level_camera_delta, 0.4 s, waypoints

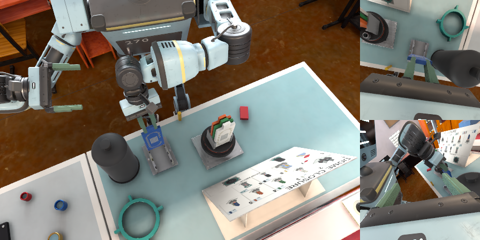R -328 603 432, 96 23 18, 10 31 -95, 110. L -132 737 365, 14 94 -31, -91 0 -42, 23. Base. Camera 951, -4 88 46, 100 5 0

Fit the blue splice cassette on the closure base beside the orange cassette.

R500500500 L535418505500500500477
